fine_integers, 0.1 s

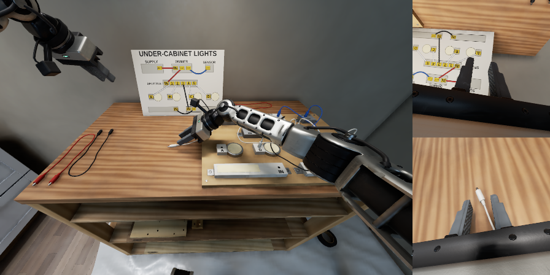R 507 167 43, -11 80 -59, 99 14 -1, 32. L 531 399 256, 57 -5 -82, 9 100 0, 26. Base. Head 8 41. Camera 123 13 400, 75 11 -66, 15 -99 0
50738,16711,4338,-15306,-17482,-7650,3160,53105,39901,25598,1073,25244,-367,2563,0,0,0,1483,7171

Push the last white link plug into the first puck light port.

50688,17102,4230,-15165,-17474,-7661,3160,53107,39885,25609,1077,25243,-367,2563,0,0,1,1482,7171
